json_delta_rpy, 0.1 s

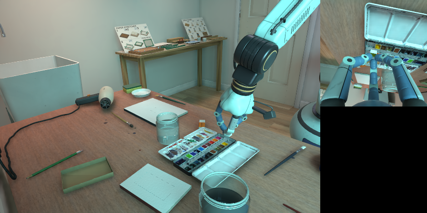R 434 -173 63, -8 -31 -95, 93 -36 4, 4, tips 0 -12 146, 8 7 146, -6 3 144. Base. Camera 963 163 409, -58 -71 -39, -76 65 -7

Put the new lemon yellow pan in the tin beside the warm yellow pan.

{"arm": {"position": {"x": -1.3, "y": -0.4, "z": -1.5}, "rotation": {"roll": 0.4, "pitch": -0.2, "yaw": 0.5}, "grip": 0.00}}
